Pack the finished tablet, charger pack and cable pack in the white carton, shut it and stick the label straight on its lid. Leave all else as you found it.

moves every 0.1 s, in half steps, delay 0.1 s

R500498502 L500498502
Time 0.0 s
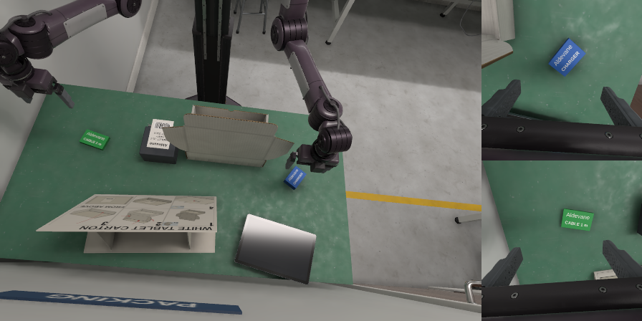C568 R376679359500600500600500492110e426642433 L574695321500600500600500493110e550640409

B503504496
B509515484
B517528470
B524538459
B528543454
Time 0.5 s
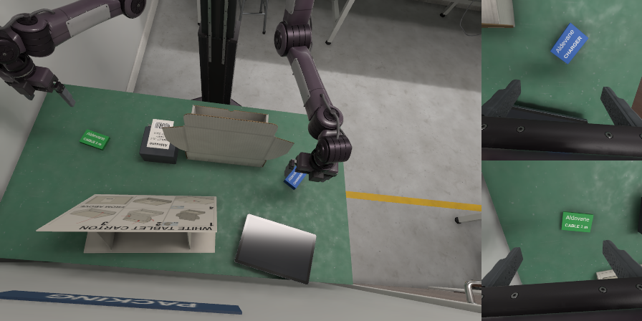C568 R378679362501600500599499484110e434642430 L572695308500600500599500484110e557640396

B528543454
B524537460
B517527471
B508513486
hold
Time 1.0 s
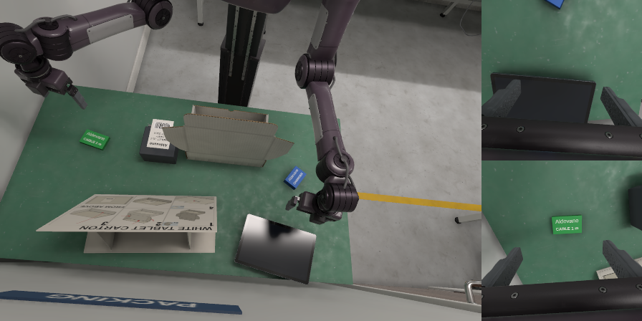C568 R385679363500600501596500472110e449642425 L571696284500600501596500472110e566640376

hold
R499500504
hold
hold
hold
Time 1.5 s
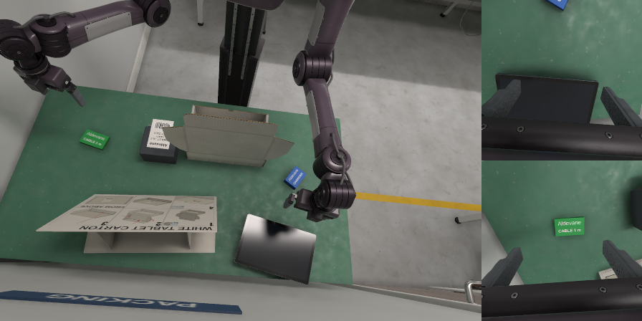C568 R384679364501600501596500472110e448642425 L570695285500600500596500472110e565640376

hold
hold
hold
L500500502494506500477
L501502498487512499500
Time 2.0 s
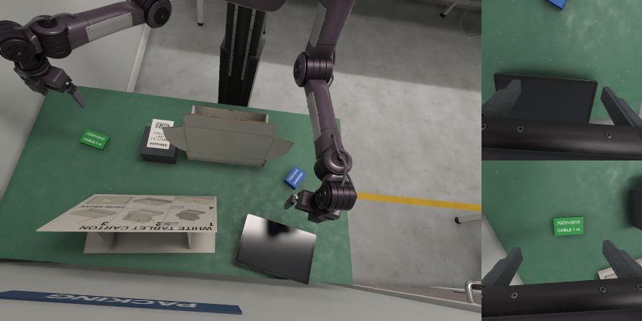C568 R384679364500600500596500472110e449642425 L570695285500600498595499470110e565640377

L501504498482518501500
L500506498475526500500
L500506498469532500500
L499506496465534501500
L499506496463536499500
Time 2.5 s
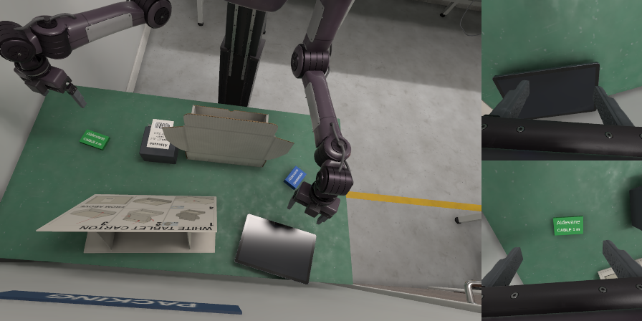C568 R384679364500600500596500472110e449642425 L570697284497596474585489448087e564642388

L498506499460538498500
L498506500462538497500
L498506500462538497500
L496506501461536493500
L495504503461536492500
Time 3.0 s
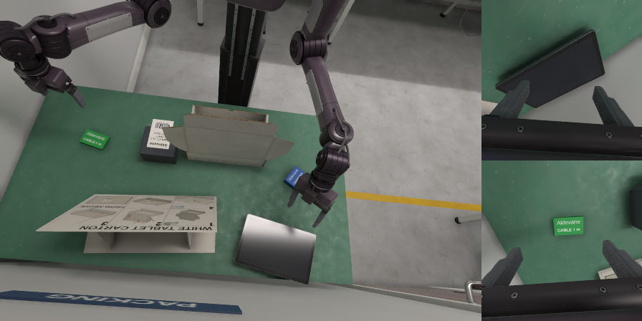C568 R384679364500600501596500472110e448642425 L569699283485581444561463430087e567643402

L493504506461534492500
L493506506460532490500
L491508506459530486500e519494526
L489510507458528482500e514494521
L487512507459526477500e513496517
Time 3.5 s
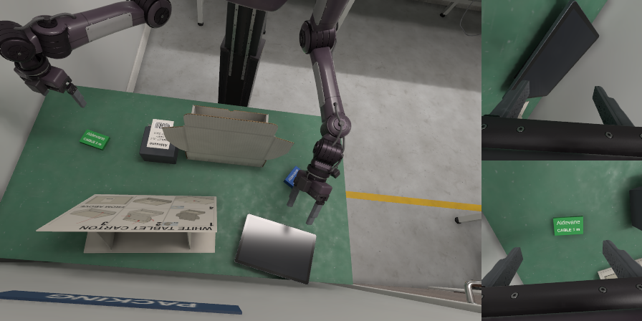C568 R385679364500600501596500472110e448642425 L566701285473558423532430436087e573641410

L485512508459522476500
L485514504458516474500
L485516504460512471500
L486512502464510474500
L491510498472506478500
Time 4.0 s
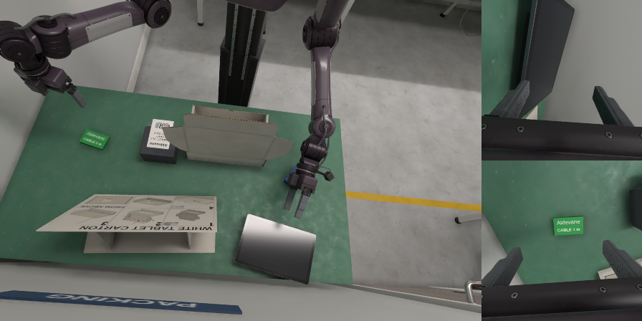C568 R384679364500600500596500472110e448643425 L562706285472534410502407464087e575641411

L495508497480502485500
L498504499487502489500
L498502499492502494500
L500500502498500499500
L500498502
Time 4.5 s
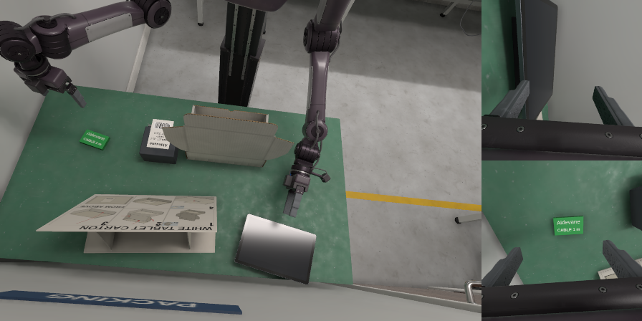C568 R384679364500600501596500472110e448643425 L561707285473526407492403476087e575641409

hold
L500502500
L498518492
L494534483
L491538473
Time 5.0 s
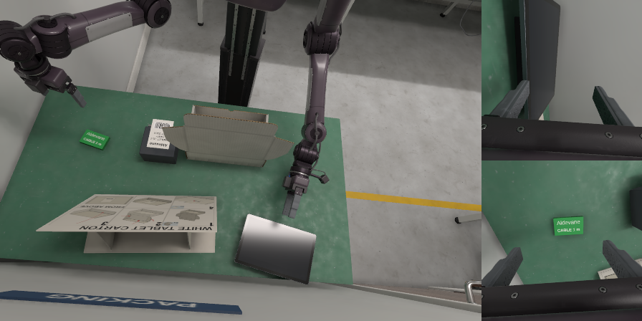C568 R384679364500600500596500472110e448643425 L560711283473526407493403476087e575642404

L492536469
L492526467
L491516465
L492508469
L495504479
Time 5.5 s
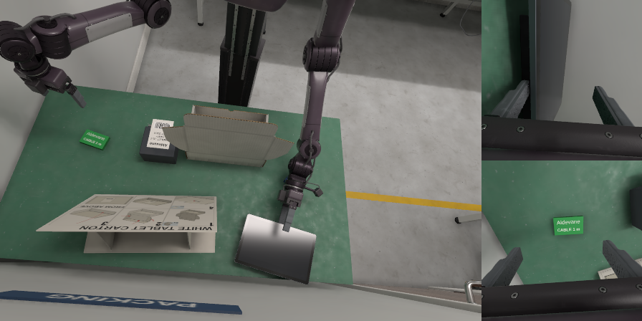C568 R384679364500600501596500472110e448643425 L558718273473525407493403476087e574642390

L496502491
hold
L500500502
L500500502500498500460
L500498502500500500460
L500498502500500500460
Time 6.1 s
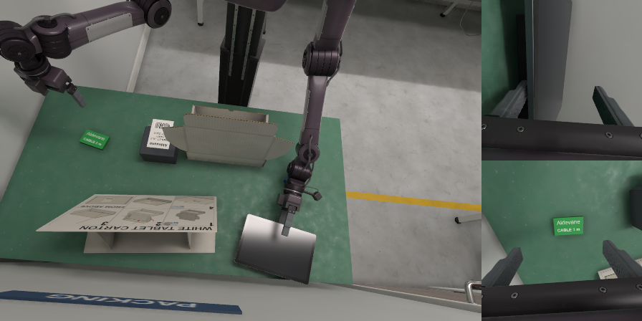C568 R385679364500600500596500472110e448643425 L557718271474526407493403475087e573642388

hold
L500496500500500500460
L500496500500500500460
L500498502500500500460
L500498502498500500460
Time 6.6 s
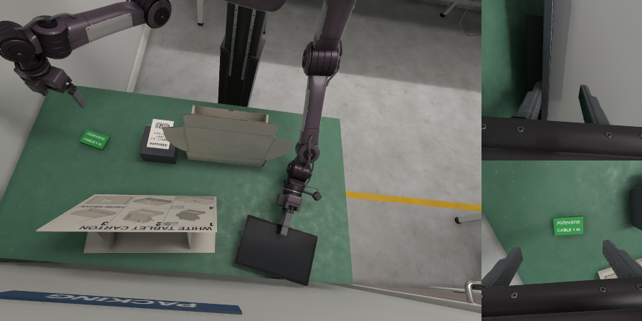C568 R384679364500600501596500472110e448643425 L557719271474526407492404475047e573642388

L500496502498500500460
L500496500500500500460
L500498502500500500471
L500498502
hold
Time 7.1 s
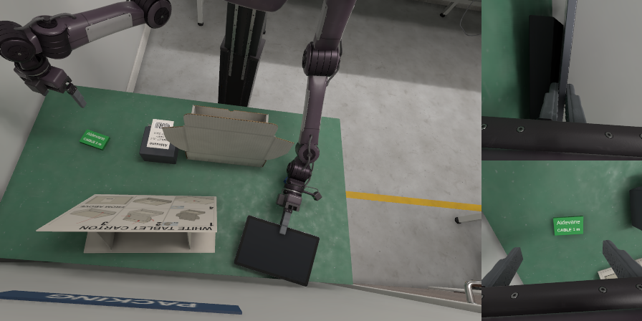C568 R384679364500600501596500472110e448643425 L557719271474526407492403475008e573642388

L500496502500500502500
hold
L500498502
hold
hold
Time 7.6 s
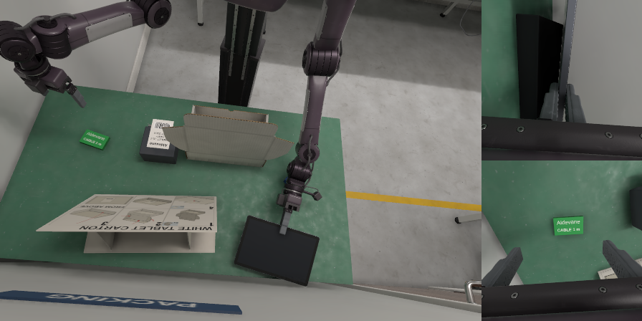C568 R384679364500600501596500472110e448643425 L557719271474526407492403475008e573642388

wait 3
L501496504
hold
hold
L501478504
L501458504
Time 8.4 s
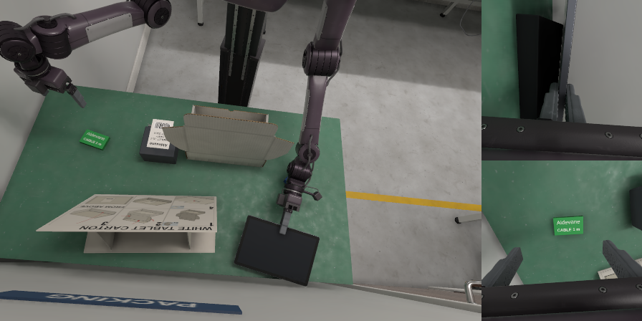C568 R384679363500600501596500472110e448643425 L557717272473527408492404474008e573642390

L503446505500502502500e503500536
L511444512505506505500e512498538
L529444524512510505500
L546444536517512504500
L557444543519512503500
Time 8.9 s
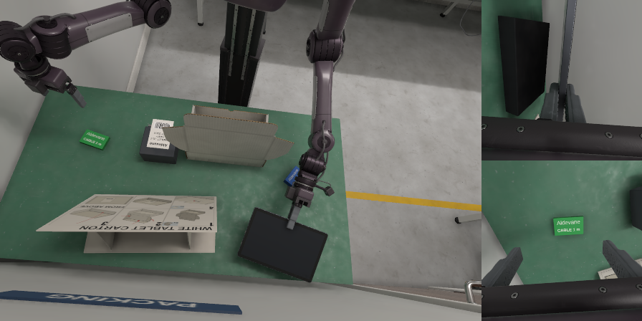C568 R384679364501600501596500472110e448642425 L563704277466538414493408462008e581641403

L561442546519512503500
L562440548521512501500
L559438547520512499500e559472522
L555434546520510497500
L553430544521510493500
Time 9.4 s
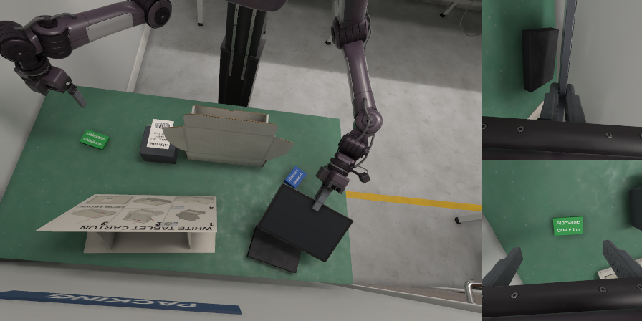C568 R385679364500600501596500472110e448642425 L579688290458557429486419443008e598633412

L548424543520508491500
L546422544521506493500
L541426545519504493500
L536430542518502491500
L527444534515500494500
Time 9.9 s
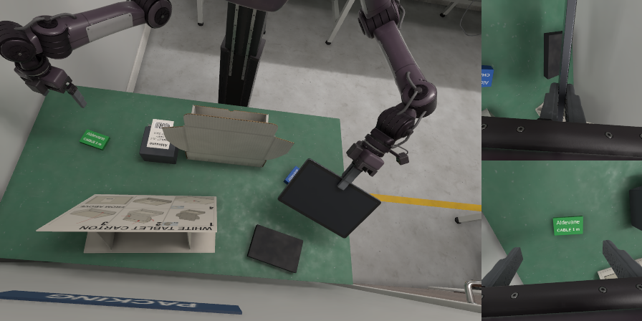C568 R385679364500600501596500472110e448642425 L591669302461575447476436427008e614621413

L519460524510500498500
L507478513e516484498
hold
L500496502498500500500
hold
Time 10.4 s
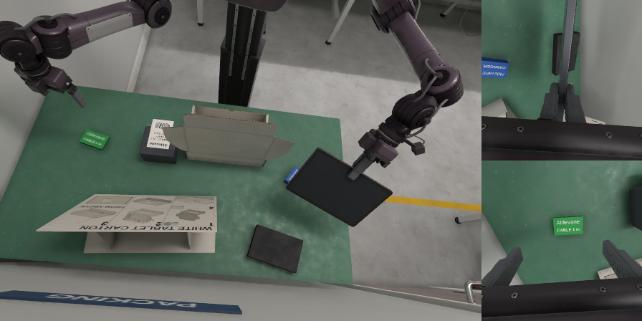C568 R385679363500600501596500472110e448642425 L594664305462578451474440424008e618618413

B499500501
B491499507
B478497519
B463495531
B452493540
B447492544
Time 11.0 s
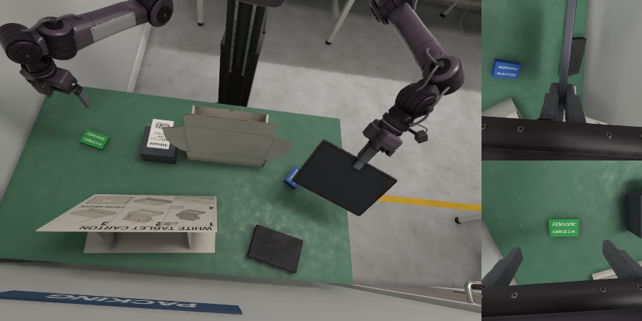C568 R391680365500600501598500479110e452642435 L604665322466579448480440422008e620618438

B448492543
B454493537
B466494528
B482497516
hold
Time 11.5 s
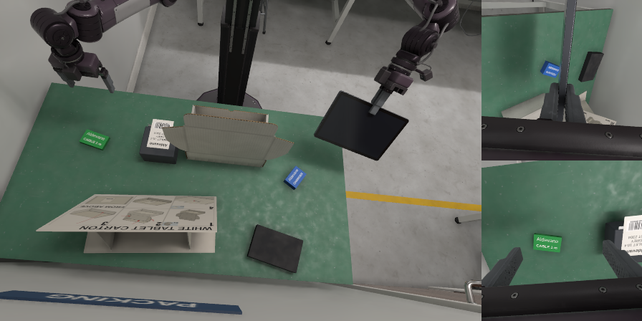C568 R403679376500600500600500492110e453642447 L620663362473578443491439421008e621618472

hold
hold
hold
hold
L496492512496500500500
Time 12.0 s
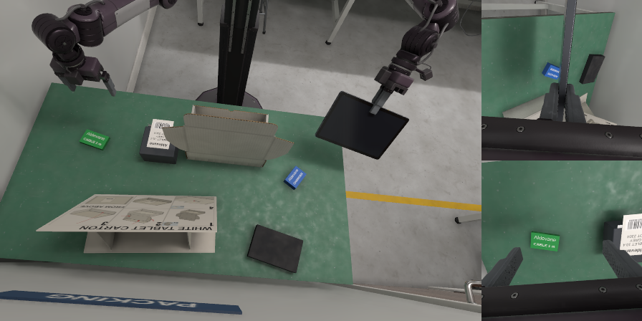C568 R404679373500600501600500493110e453642447 L621664360473578444491440421008e621618471

hold
hold
hold
hold
R496508500502492500477 L476496501504496502500
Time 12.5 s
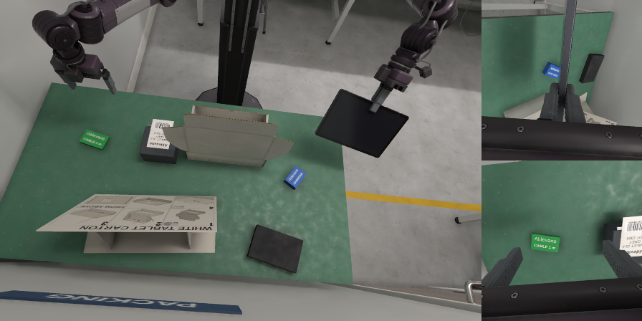C568 R404679374500600501600500493110e453642447 L620664361474578443491439421008e621618471

R492516498502484502500 L450496498510492504500
R488526490504476502500 L424496497514488503500e517494479
R487534482506468504500 L404494500516486503500e527484477
R485542477508460506500 L396494508514486501500
R483548475510454506500 L396492514508486500500
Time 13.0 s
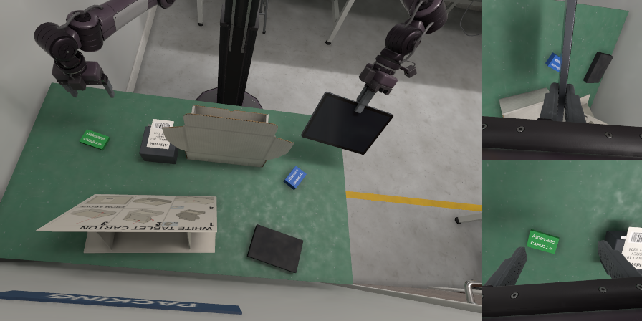C568 R401686371497600505599502515087e449642444 L602664360478585452501451413008e625616466

R485548475510452508500 L397492520506488498500
R487546472508452508500 L397494522504490496500
R487544470508452508500 L401496522502490496500
R487544469510450510500 L403498520500492498500e492518442
R487546470510450510500 L405500518498494496500e488520438
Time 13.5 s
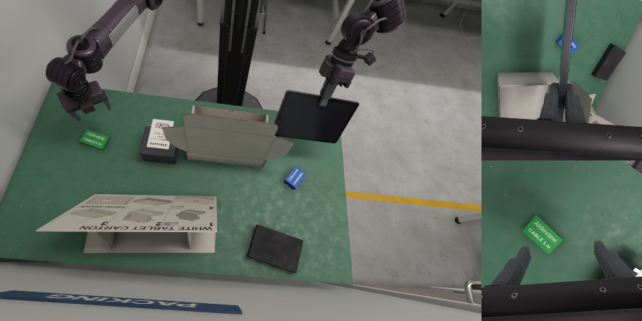C568 R398700362486598512581504559087e440639438 L574664365488588454510455411008e624621456

R485548471510450510500 L411504518496496496500e466534451
R485548475510452508500 L421504517496498498500e455536476
R485546481508454508500 L433504515496500498500e471520483
R485540487506460508500 L444504512494500498500e503494468
R488534492506468506500 L454504510494500498500e524480449
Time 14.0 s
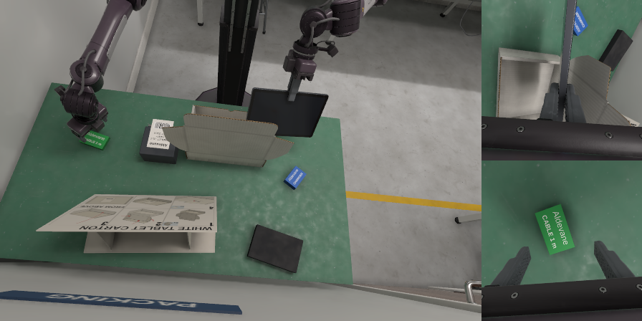C568 R393714355472595513546502589087e431634431 L552666368494587452511453413008e618628446

R492524494504476504500 L462506508494500498500e524474441
R494516498502484502500 L466506507494502498500e520476437
R496508502 L466506507494502498500e511478433
L466506505494502498500e503478432
L466506505494502498500e497480432
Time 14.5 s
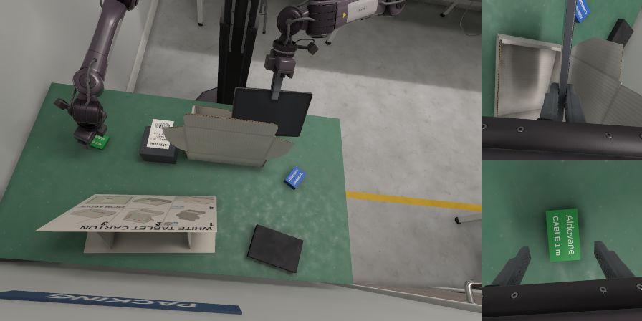C568 R391719353468594511531500595087e429633429 L541669370497585448509448415008e622622429

L466506505492502500500e487480432
L466508505492502498500e481482431
R502498502 L466510503492504498500e475482433
L462512504492504498500e469480433
L462512504490504498500e461482433
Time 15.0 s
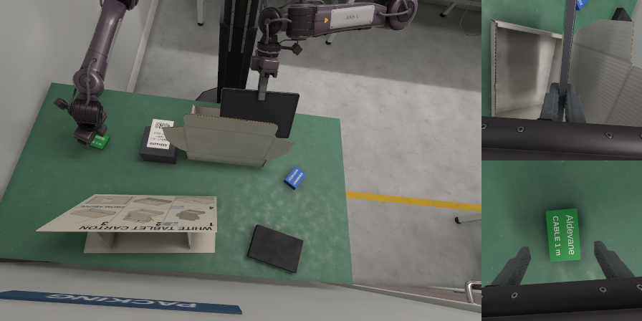C568 R391719353468594511531500595087e429633429 L531672370497582443506443418008e617618409

L458514504488506498500e451480430
L454518502488508496500e443478428
L450524500486508497500e431474429
L448526498484510497500e421474433
L452522498484510497500e424478449
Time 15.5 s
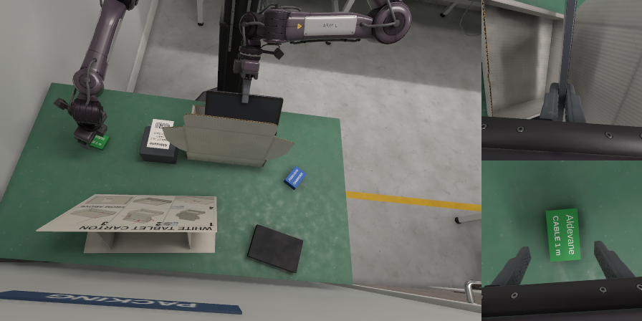C568 R391719353468594511531500595087e429633429 L518679370496575435499434424008e600612389

L462516500488508498500e437482466
L482508503492504500500e463488483
Le490494494
L504496502e498498502
L502496502498500500500e498498502
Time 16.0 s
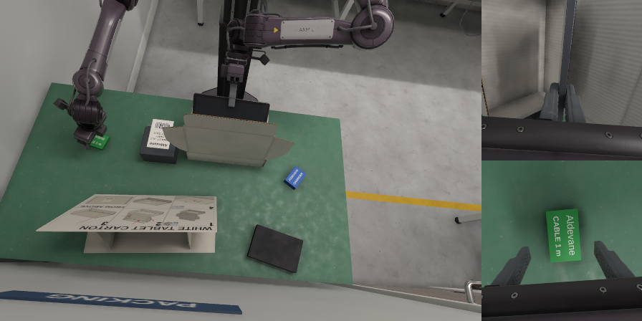C568 R391719353468594511531500595087e429633429 L511683369494571430495429429008e592610384

Le498496502
hold
L502496502
hold
hold
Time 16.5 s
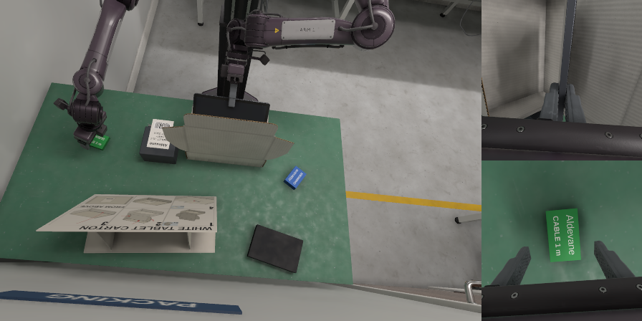C568 R391719353468594511531500595087e429633429 L511683369494571430495429429008e592610384

L502496502498500498500
R504496504
R504494506 L502496504
hold
hold
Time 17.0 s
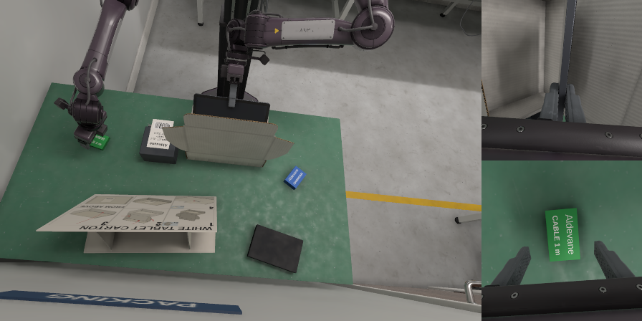C568 R391719354468594511531500595087e429633430 L511683369495571430494430429008e592611385

R500500504 L502498502
R496518506 L502516496498498500500
R490536506 L500534492
R486542507 L500542492
R486540507 L502548492
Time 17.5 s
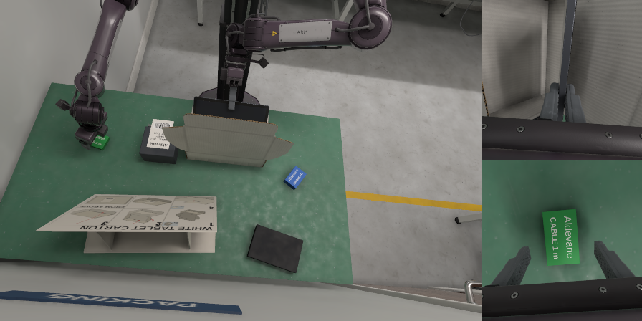C568 R389725355468594511531500595087e429632426 L511688368495571430495429429008e587609382

R490532506 L502548492
R492522506500500502460 L502546494
R498510506500500502460 L504536496
R502500504498498500460 L504528498
R502496504 L502522498
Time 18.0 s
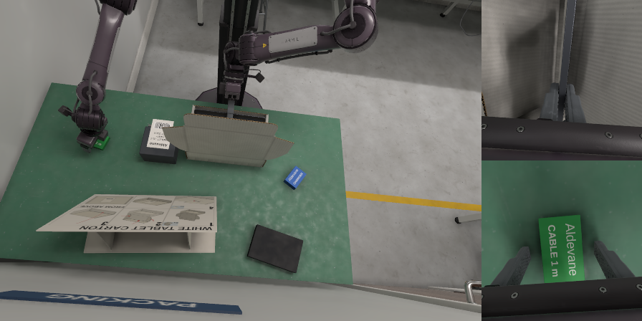C568 R387732355467594511531500595087e430630422 L511701365495571430495429429008e579608380

R500496504500500500460 L502518498
R502496502500500500460 L500516498
R504496502500500500460 L500518498500500500540
R502496504500500500490 L502510496500500500540
R502496504500500500490 L504502496500500500540
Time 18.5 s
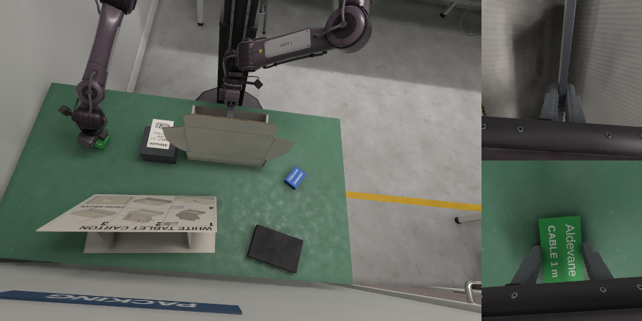C568 R387732355468594510530500595053e430630422 L510708364496571430495430429008e576609381

R502496504500500500490 L502500496502500500540
L502502494504500500540
L502502494504500500540
L502500494504500500540
L504500494502500500540
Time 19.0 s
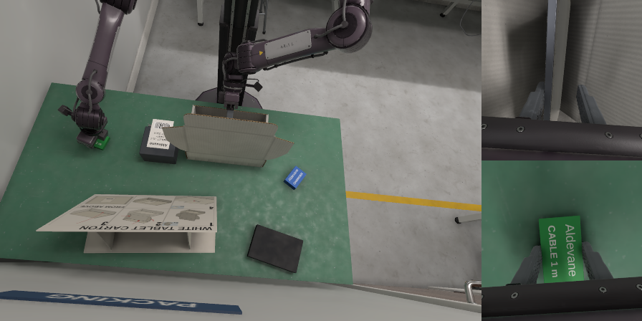C568 R387732356468594510530500595053e430630421 L510708363496574432495432427049e578609381

L502502496502500502540
L502508500508500500540
L502516506514500499540
L502522510518500499537e506506508
L502522512520500499500
